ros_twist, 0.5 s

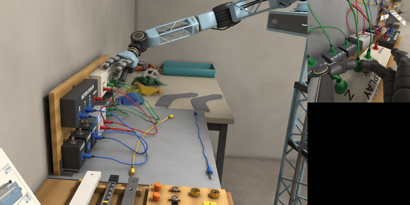R 789 -265 179, 47 68 -56, 16 56 81, 4, tips 0 -16 159, 30 94 176, 0 11 162, -30 95 176. Base. Camera 880 1143 529, -18 -94 -30, -98 18 4

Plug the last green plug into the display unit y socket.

twist: {linear: {x: -0.012, y: 0.006, z: -0.002}, angular: {x: 0.01, y: 0.00, z: 0.00}}
gripper: {position: 0.019}
thumb: {thumb_x: 0.000, thumb_y: -0.063, thumb_z: 0.035}
index: {index_x: 0.000, index_y: 0.058, index_z: -0.037}
middle: {middle_x: 0.000, middle_y: 0.096, middle_z: 0.062}
ring: {ring_x: 0.000, ring_y: 0.053, ring_z: -0.031}
cmd_vel: {linear: {x: 0.000, y: 0.000}, angular: {z: 0.000}}
